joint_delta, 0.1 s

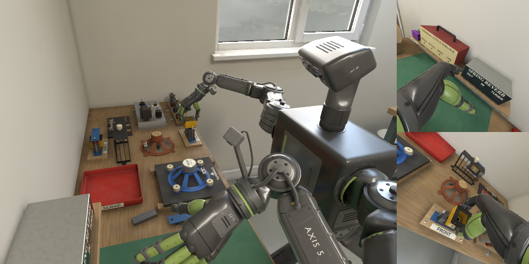R joints 104 122 -92 93 102 -68 -31, 239 -645 113, -1 1 -100, 100 0 -1, 49, tips 15 16 124, 24 80 125, 6 80 125, -10 43 56, -22 42 51. L joints 81 49 -51 132 42 -102 133, 498 171 323, 66 -51 -56, -61 -79 1, 96, tips 15 12 123, 21 -106 124, 4 -106 125, -13 -107 122, -28 -104 102. Torso joints 322. Base. Camera 529 489 698, -25 -84 -49, -96 28 2

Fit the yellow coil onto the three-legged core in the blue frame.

R500501494501500506499485t503533491i498482497m500484496r500500500l501499501
